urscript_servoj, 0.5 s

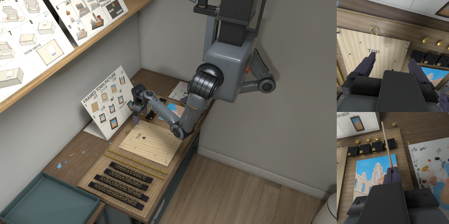R joints -48 5 -15 122 17 -24 -4, 295 -194 85, 75 0 -66, 0 -100 0, 5. L joints 10 -2 -23 91 9 -101 14, 463 92 103, 0 0 -100, 0 -100 0, 94. Torso joints 557. Base. Camera -240 1229 1370, 30 -67 -68, -90 -43 2
servoj([-0.8344, 0.0821, -0.2553, 2.1318, 0.2900, -0.4240, -0.0703]) # right
rq_move(242) # right
servoj([0.1755, -0.0388, -0.3994, 1.5910, 0.1648, -1.7702, 0.2381]) # left
rq_move(0) # left
set_torso([0.557])
set_base([0.000, 0.000, 0.0000])

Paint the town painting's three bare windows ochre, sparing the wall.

servoj([-0.8656, 0.0867, -0.2597, 2.1364, 0.2937, -0.3984, -0.0694]) # right
rq_move(254) # right
servoj([0.1741, -0.0384, -0.3995, 1.5927, 0.1649, -1.7710, 0.2382]) # left
